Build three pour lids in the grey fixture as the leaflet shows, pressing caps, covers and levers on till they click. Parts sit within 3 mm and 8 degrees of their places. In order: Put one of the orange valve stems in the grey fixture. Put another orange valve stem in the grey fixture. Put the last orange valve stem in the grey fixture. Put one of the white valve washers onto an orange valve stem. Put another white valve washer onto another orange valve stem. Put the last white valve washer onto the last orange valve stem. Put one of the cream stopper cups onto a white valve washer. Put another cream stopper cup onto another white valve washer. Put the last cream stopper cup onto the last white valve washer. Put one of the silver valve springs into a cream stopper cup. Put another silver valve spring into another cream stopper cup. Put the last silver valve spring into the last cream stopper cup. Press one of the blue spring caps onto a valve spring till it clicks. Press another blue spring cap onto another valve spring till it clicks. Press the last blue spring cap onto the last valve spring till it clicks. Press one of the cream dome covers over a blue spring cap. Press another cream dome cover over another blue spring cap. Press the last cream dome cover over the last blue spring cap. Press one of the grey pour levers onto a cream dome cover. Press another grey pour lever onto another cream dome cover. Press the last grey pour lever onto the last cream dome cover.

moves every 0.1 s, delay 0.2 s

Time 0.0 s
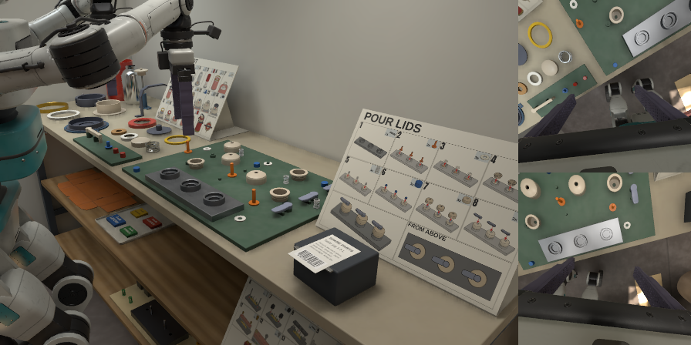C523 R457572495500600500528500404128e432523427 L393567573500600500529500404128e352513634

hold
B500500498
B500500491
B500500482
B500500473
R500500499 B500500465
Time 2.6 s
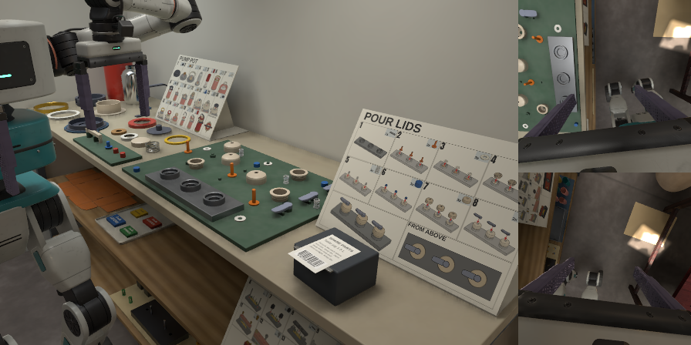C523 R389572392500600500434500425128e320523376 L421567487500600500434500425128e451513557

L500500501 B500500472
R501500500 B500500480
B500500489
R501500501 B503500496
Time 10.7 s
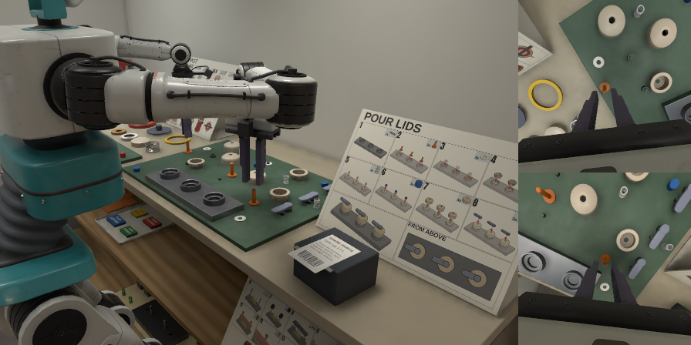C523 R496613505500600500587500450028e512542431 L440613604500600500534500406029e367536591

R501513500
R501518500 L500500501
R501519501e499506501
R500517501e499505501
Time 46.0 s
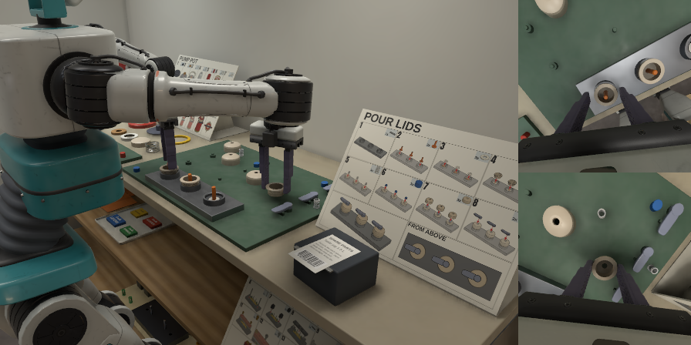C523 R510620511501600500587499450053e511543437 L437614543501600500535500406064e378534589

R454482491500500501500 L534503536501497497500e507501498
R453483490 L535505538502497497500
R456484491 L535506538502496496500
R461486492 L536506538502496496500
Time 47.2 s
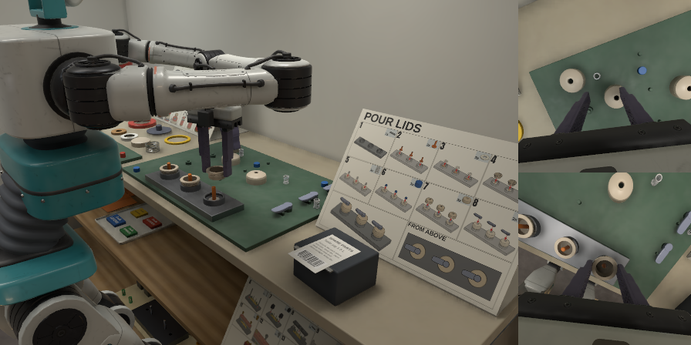C523 R474606504500600500587500450053e511537439 L480616589513599506548499413064e396538581

L511502511502499499500
hold
hold
L500500501500500499500
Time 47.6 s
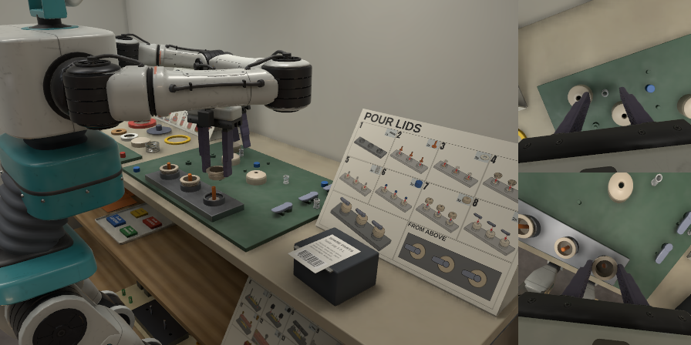C523 R474606504500600500587500450053e511537439 L487618595514599508550500413064e404541576

hold
hold
R497502495
R494506489
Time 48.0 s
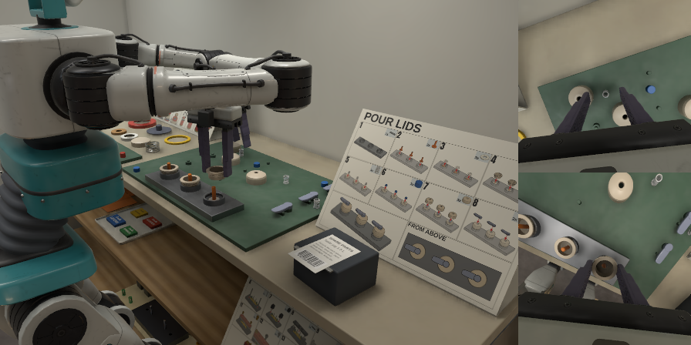C523 R474606504500600500587500450053e511537439 L487618595515598508550500413064e403541577

R494510489e501500495
R496513493e500503497 Le501500500
R499515496
R500515498
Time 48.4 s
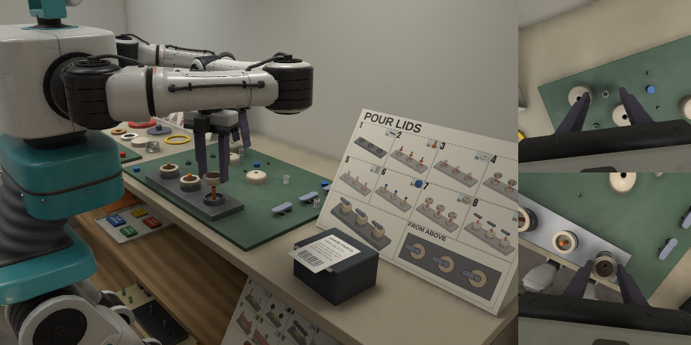C523 R472609500501600500587500450053e512537437 L487618595515598509550500413064e403541577

R500514500
R500514501
R500513500
R500511500
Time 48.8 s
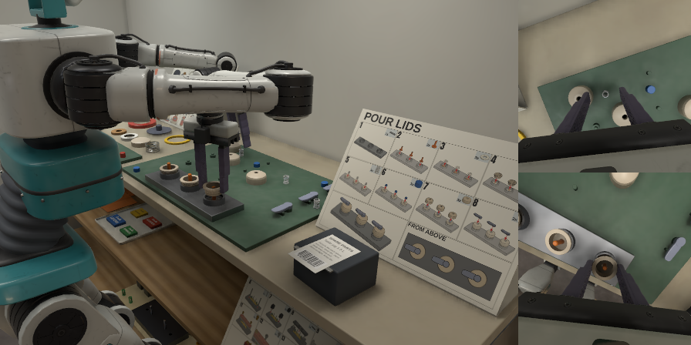C523 R472615500500600500587500450053e512541437 L487618595515598509550500413064e403541577

R500506500
hold
hold
R500500500500500500511
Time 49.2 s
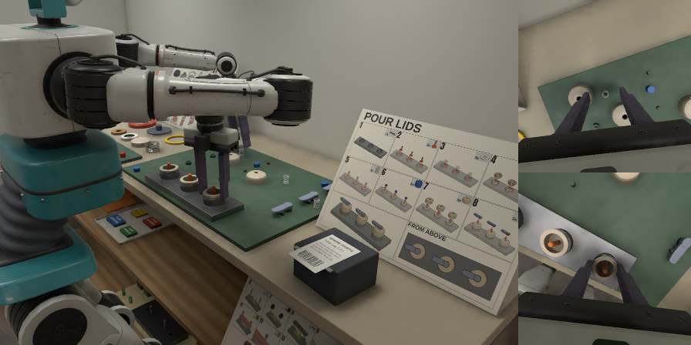C523 R471619500500600500587500450053e511543437 L487618595515598509550500413064e403541577

hold
hold
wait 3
R500496500
R500488500
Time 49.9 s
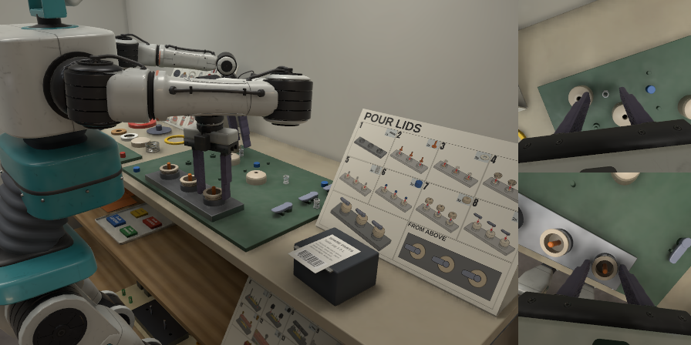C523 R471619500500600500587500450064e511543437 L487618595515598509550500413064e403541577

R505481503500501500500
R512479509
R522485518500502499500
R532496526501503499500
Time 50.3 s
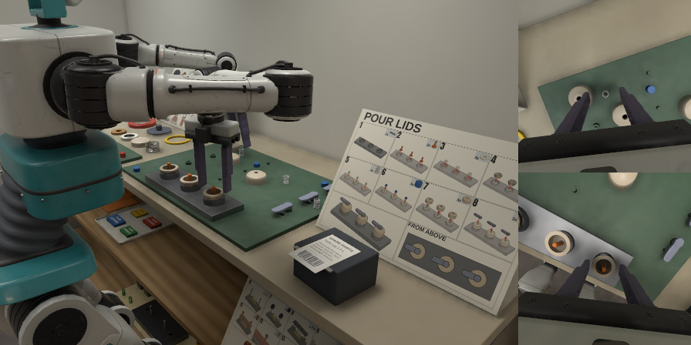C523 R473613501500600500586500449064e512541437 L487618595515598509550500413064e403541577

R537504530502504499500
R539507531502504499500
R540507532502504498500
R540507532503505498500
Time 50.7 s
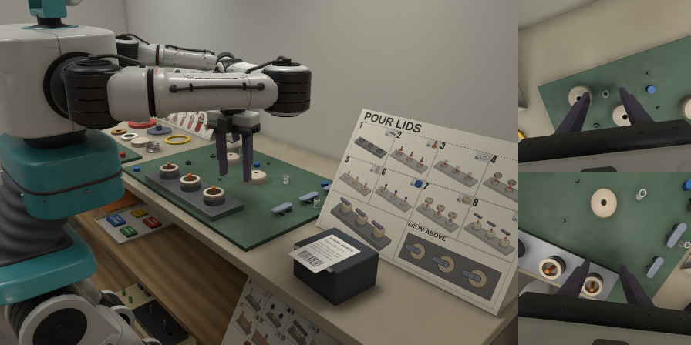C523 R487612512501600501584500445064e511539440 L487618595515598509550500413064e403541577

R540507532503505498500
R540508532503505498500
R537507530503504498500
R533506526502503498500
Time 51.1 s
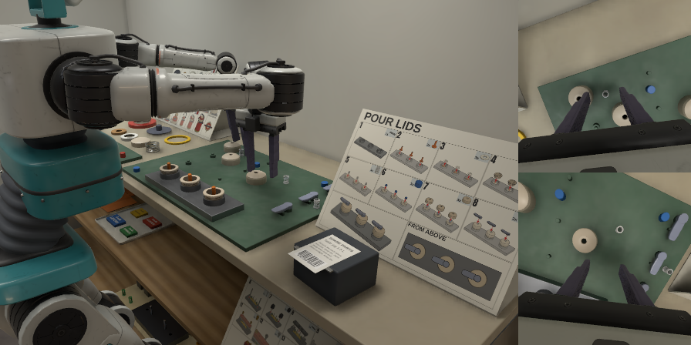C523 R505615525503600504580500439064e509541447 L487618595515598509550500413064e403541577

R527505521502502498500
R519504516502502498500
R512502510
R505501504
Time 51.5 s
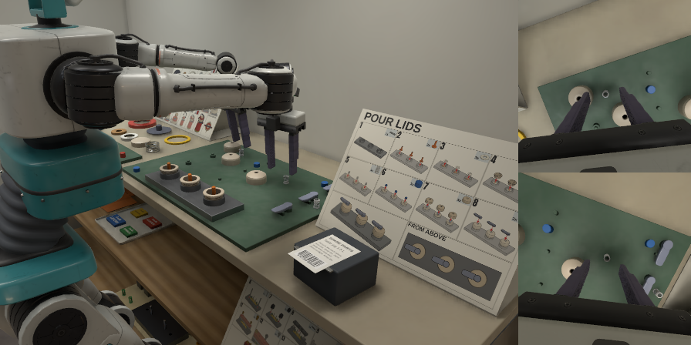C523 R518617536505600506577500436064e505543457 L487618595515598509550500413064e403541577

hold
hold
hold
R500508500500500500466
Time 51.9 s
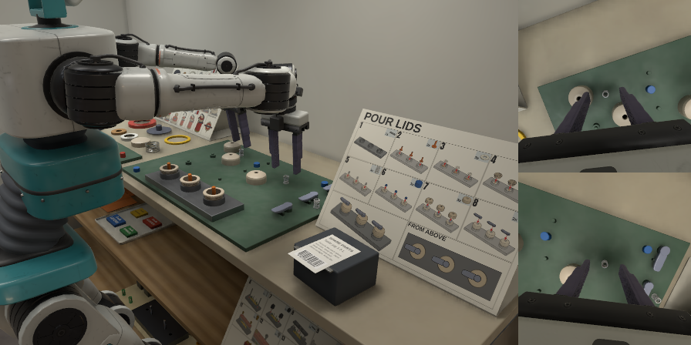C523 R520618537506600507576500435064e504543459 L487618595515598509550500413064e403541577

R501515500
R501516501
R501513501
R500508500
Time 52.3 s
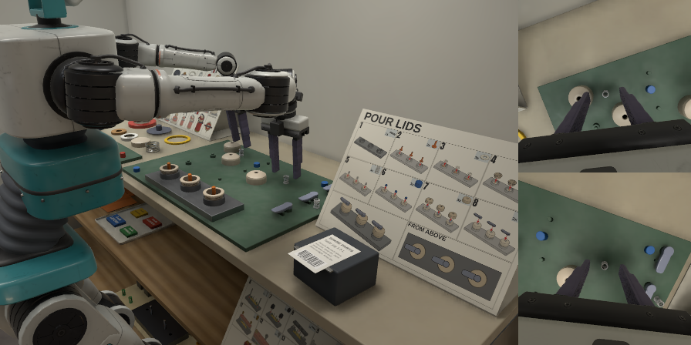C523 R520622537506600507576500435064e503545459 L487618595515598509550500413064e403541577

hold
hold
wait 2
R500500500500500500480
hold
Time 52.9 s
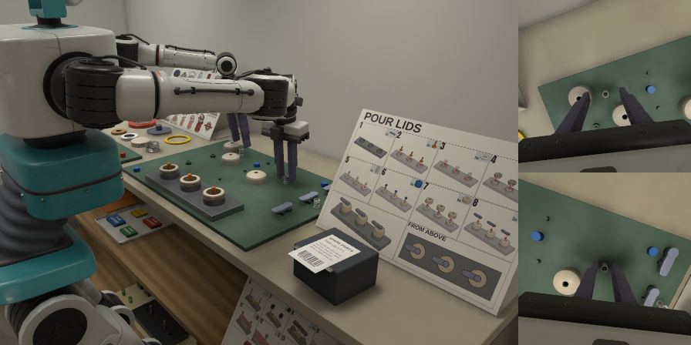C523 R520625537506600507576500435030e503547460 L487618595515598509550500413064e403541577

hold
hold
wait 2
R500495500
R498487500
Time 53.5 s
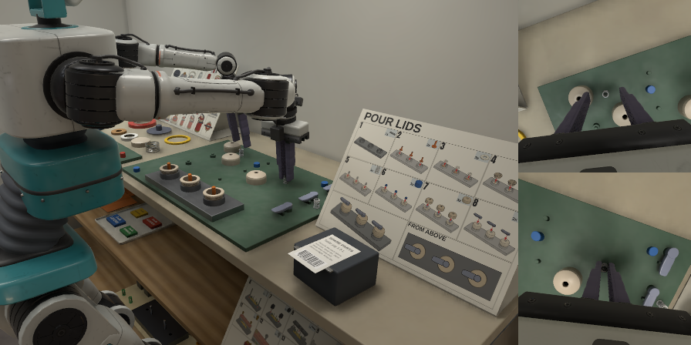C523 R520625537506600507576500435014e503547460 L487618595515598509550500413064e403541577

R490481498500499500500
R478479495499498500500
R466481493499497500500
R456486491500496501500
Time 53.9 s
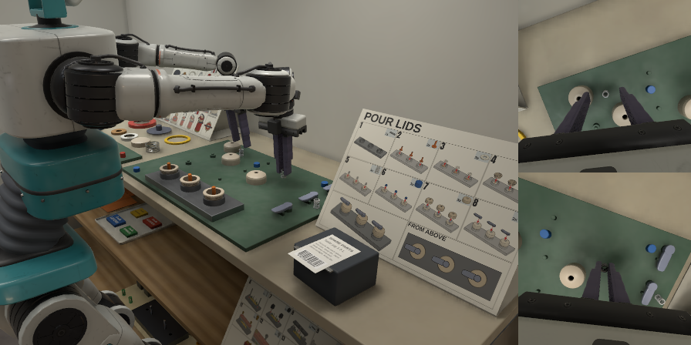C523 R517619537506600507577500436014e504544458 L487618595515598509550500413064e403541577

R451489490500496501500e504491493
R449490489499496501500
R449491490499496501500
R449492490499496501500
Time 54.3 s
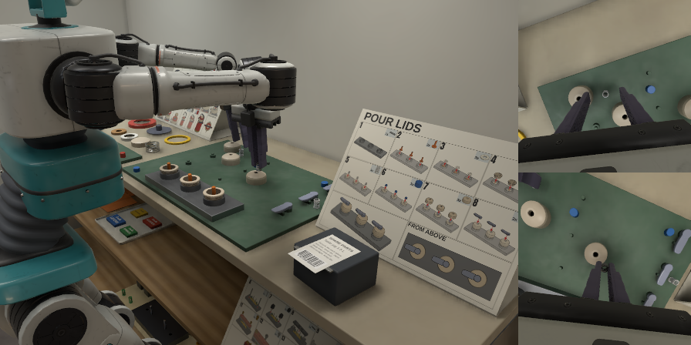C523 R498612533506600507580500440014e506540454 L487617595515598509550500413064e403541577

R449491490500496501500
R449491490500496501500
R452492491499496501500
R458493492499496500500
